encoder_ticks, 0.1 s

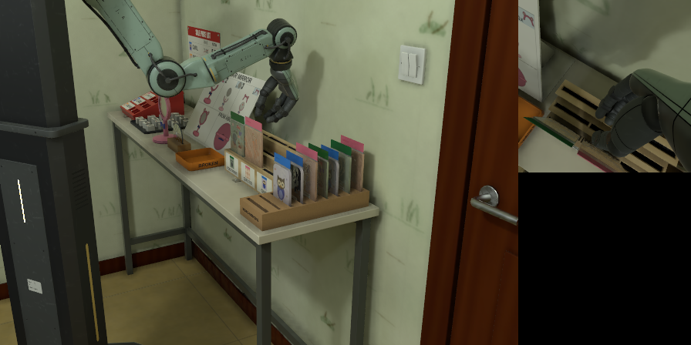R joints 49 24 89 17 -109 -4, 477 -324 1048, -26 49 -83, 77 -42 -49, 21, tips 19 36 149, 31 76 149, 8 76 150, -13 49 80. Torso joints 832. Base. Camera -1076 -1073 1472, 84 42 -34, 44 -90 -1
2601,2326,3065,2245,807,2002,21,19,36,149,31,76,149,8,76,150,-13,49,80,832,0,0,2048

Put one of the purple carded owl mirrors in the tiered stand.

2574,2350,3034,2047,812,1880,21,20,36,149,31,76,149,8,76,150,-13,49,80,832,0,0,2048
